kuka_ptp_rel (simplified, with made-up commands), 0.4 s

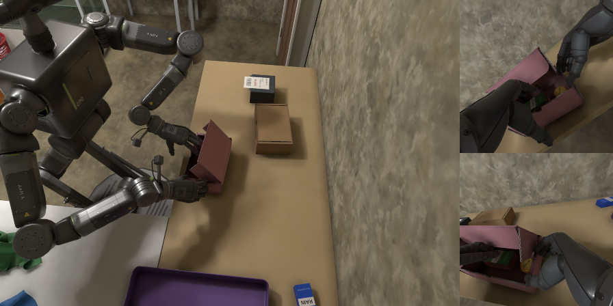R joints 35 47 -52 109 53 -39 64, 463 -82 86, -6 72 -69, 100 4 -5, 50, tips 16 14 124, 21 79 126, 4 79 125, -13 80 122, -27 82 109. L joints 85 13 -116 122 25 -99 124, 394 15 92, 27 2 -96, -96 -10 -28, 96, tips 15 12 123, 21 -106 124, 4 -109 125, -12 -107 121, -28 -103 103. Torso joints 321. Base. Camera 743 -601 1053, -16 56 -81, 96 29 1

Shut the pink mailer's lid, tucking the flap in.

R: PTP_REL {A1 -0.02, A2 0.00, A3 -0.03, A4 -0.05, A5 0.03, A6 0.07, A7 -0.05}
R: GRIP(47.4)
R: SET_thumb({thumb_x 1.1, thumb_y 0.2, thumb_z 0.0})
R: SET_index({index_x 0.0, index_y 0.0, index_z -1.0})
R: SET_middle({middle_x -0.9, middle_y -0.9, middle_z 0.5})
L: PTP_REL {A1 1.37, A2 0.74, A3 9.42, A4 6.86, A5 15.92, A6 -2.58, A7 -1.21}
L: GRIP(95.7)
L: SET_middle({middle_x 0.6, middle_y 1.0, middle_z -0.7})
